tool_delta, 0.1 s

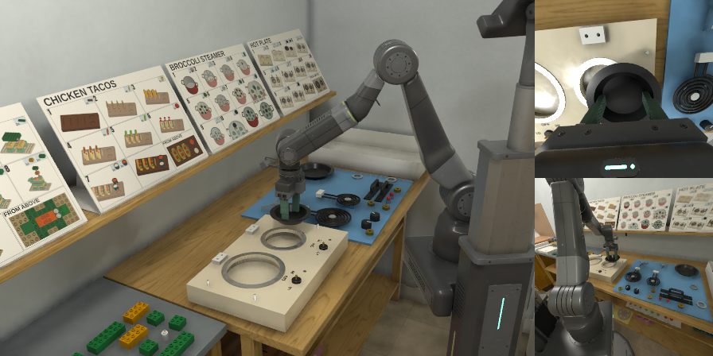R 47 703 1373, 0 100 1, 47 -1 88, 65. Base. Camera 830, -1 39 92, 100 3 0

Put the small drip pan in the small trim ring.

R500468505501500500506 B500500500
